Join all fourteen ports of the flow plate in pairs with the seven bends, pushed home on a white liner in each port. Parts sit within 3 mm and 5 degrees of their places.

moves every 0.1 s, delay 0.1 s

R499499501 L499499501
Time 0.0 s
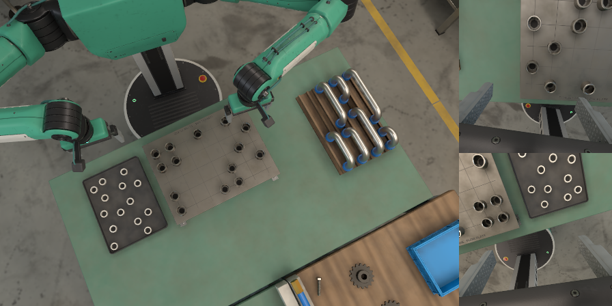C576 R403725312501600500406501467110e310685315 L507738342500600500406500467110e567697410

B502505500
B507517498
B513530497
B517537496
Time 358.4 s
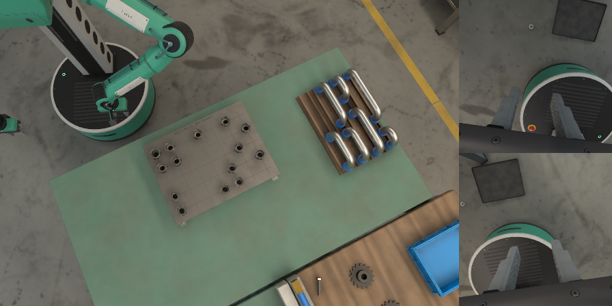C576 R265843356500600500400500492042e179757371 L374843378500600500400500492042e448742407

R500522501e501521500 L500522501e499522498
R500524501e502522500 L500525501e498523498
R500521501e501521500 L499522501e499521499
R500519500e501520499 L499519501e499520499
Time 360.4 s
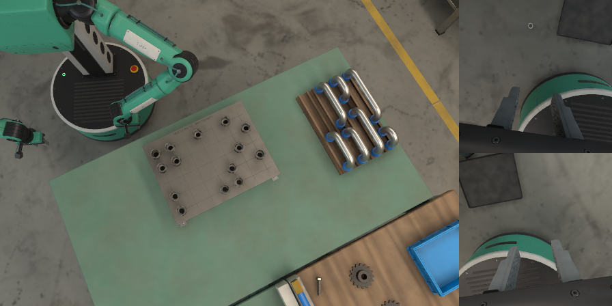C576 R265889356500600500400500492042e179802371 L374889378500600500400500492042e448787407

R500521501e501522500 L500521501e499522499
R500520500e501521500 L500520500e499521499
R500519500e501520500 L500519500e500520499
R500518501e500520500 L500518501e500520499
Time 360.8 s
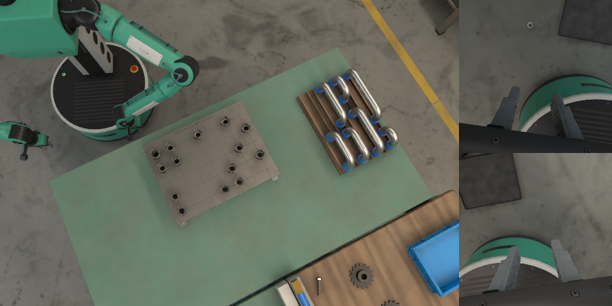C576 R265898356500600500400500492042e179811371 L374898378500600500400500492042e448796407

R500520501e500521500 L500519501e500521499
R500521500e501521500 L500521500e499522499
R500519500e501520500 L500520500e499521499
R500517501e500519499 L499517501e500519499
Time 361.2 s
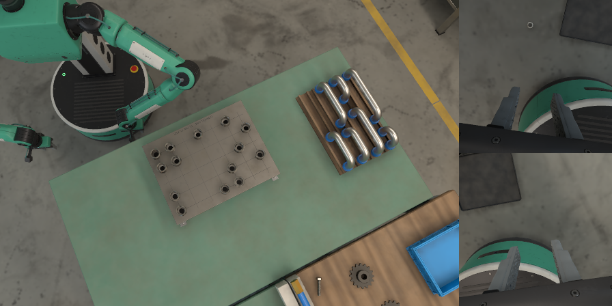C576 R265907356500600500400500492042e179820371 L374907378500600500400500492042e448805407

R499520501e500521499 L499519501e500521499
R499522500e500522500 L500522500e500523500
R500520500e501521500 L500521500e500522500
R500520500e501521500 L500519501e499520499
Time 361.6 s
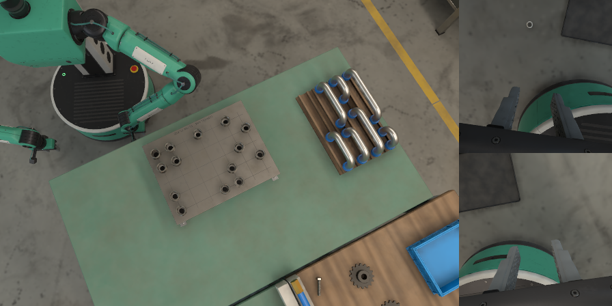C576 R265916356500600500400500492042e179829371 L374916378500600500400500492042e448814407

R500520501e501521500 L500519501e500520499
R500520501e501521500 L500520500e499521499
R500518500e500519500 L500519500e500520499
R500519500e500519499 L499518500e500520499
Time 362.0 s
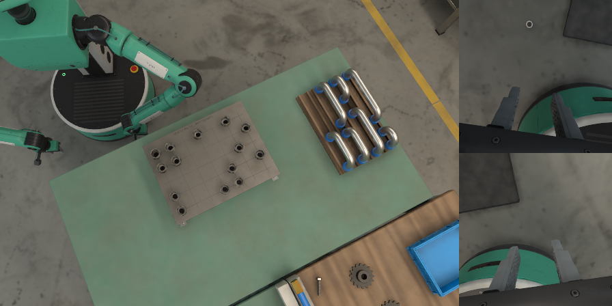C576 R265925356500600500400500492042e179838371 L374925378500600500400500492042e448823407

R500519500e500521499 L499519501e500521500
R500518501e500521500 L500518501e500520500
R500515501e499518500 L500515500e501518500
R500512500e499515499 L500512500e501515500
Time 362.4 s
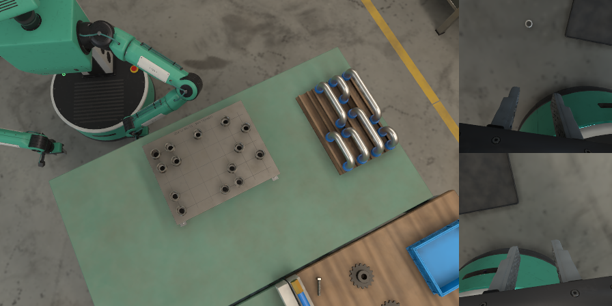C576 R265933356500600500400500492042e179847371 L374934378500600500400500492042e448832407

R500509500e500511500 L500509500e500512499
R500505500e500506500 L500505500
R499503501
hold
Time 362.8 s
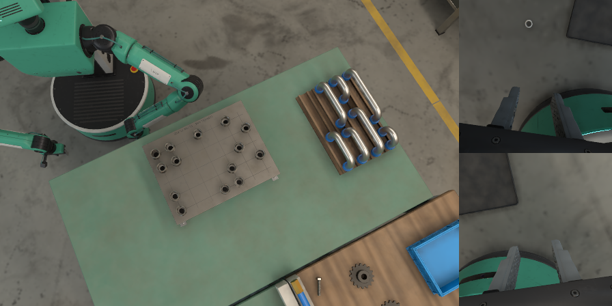C576 R265937356500600500400500492042e179852371 L374938378500600500400500492042e448837407

R500500500
hold
hold
hold
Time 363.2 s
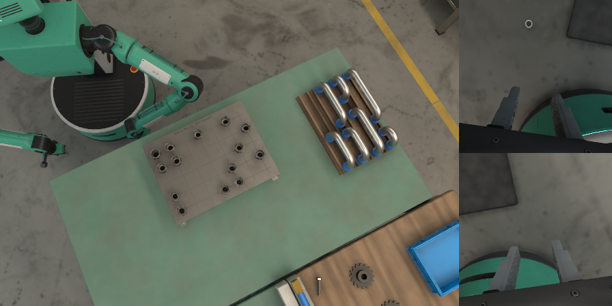C576 R265938356500600500400500492042e179852371 L374938378500600500400500492042e448837407

R500502501 L500502501
R500507501e500508500 L500507501e499508499
R500513500e500515500 L499513500e500515499
R500518500e500519500 L499518500e500520499
R500522500e501521500 L500522500e499521499
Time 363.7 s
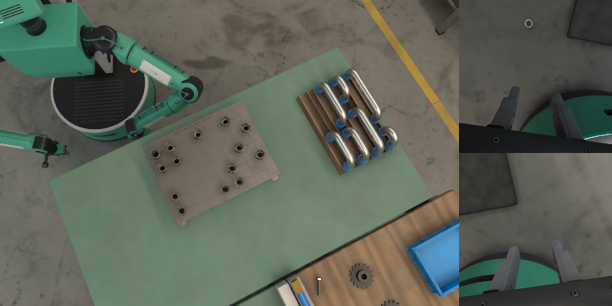C576 R265941356500600500400500492042e179855371 L374941378500600500400500492042e448840407

R500525500e502522500 L500525500e498523499
R500521500e501520500 L500521501e499521499
R499518501e500519500 L500518501e500519499
R499518501e500520500 L500518500e500520500
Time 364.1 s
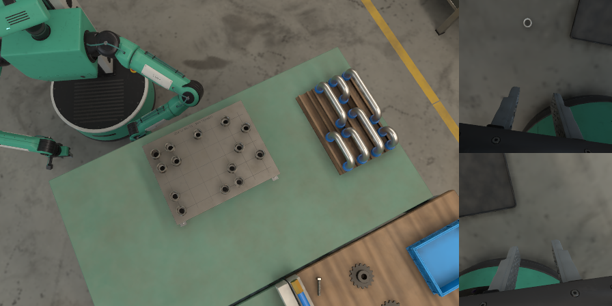C576 R265951356500600500400500492042e179864371 L374952378500600500400500492042e448850407

R500520500e500521500 L500520500e500521500
R500521500e501521500 L500521500e500521499
R500519500e500520500 L500519500e500520499
R500519500e500520500 L500518501e500520500
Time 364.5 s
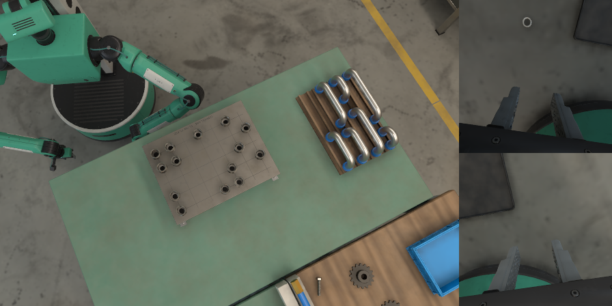C576 R265960356500600500400500492042e179873371 L374961378500600500400500492042e448858407

R500519500e500520500 L500519501e500520500
R500520501e501520500 L500520500e500520499
R500518501e500519500 L500518500e500519499
R500518500e500520500 L500518500e500519500
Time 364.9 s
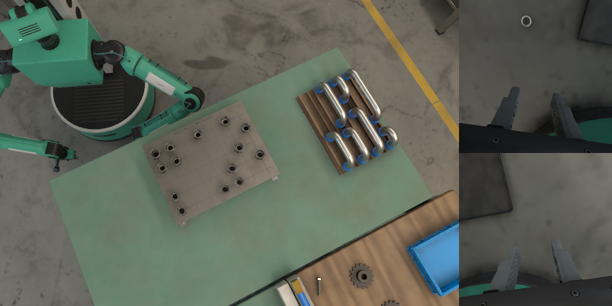C576 R265969356500600500400500492042e179882371 L374969378500600500400500492042e448867407

R500518500e500520500 L500518500e500520500
R500519500e500520500 L500519500e500520500
R500519500e500519500 L500519501e500519499
R500517500e500518499 L500516501e500518500
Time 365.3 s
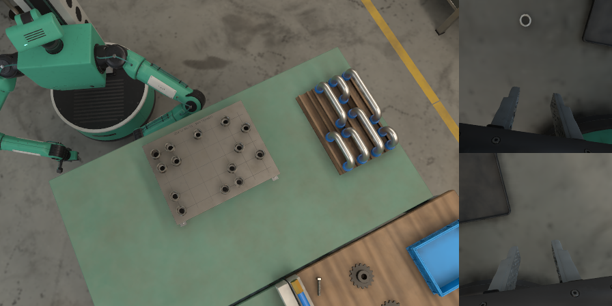C576 R265977356500600500400500492042e179891371 L374978378500600500400500492042e448876407

R500512500e499516499 L500511500e501516501
R500505500e499510500 L500506500e501509500
Le500503499
hold
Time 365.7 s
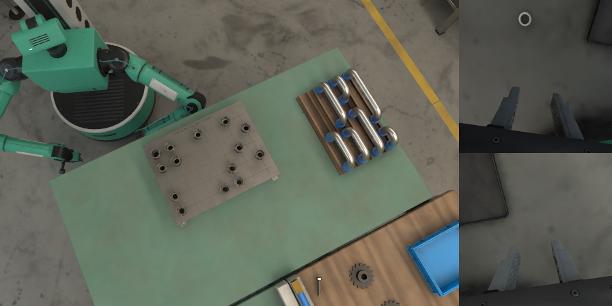C576 R265983356500600500400500492042e179897371 L374983378500600500400500492042e448882407

L500500500
hold
L500500500500500500496
L501502497
L503506493
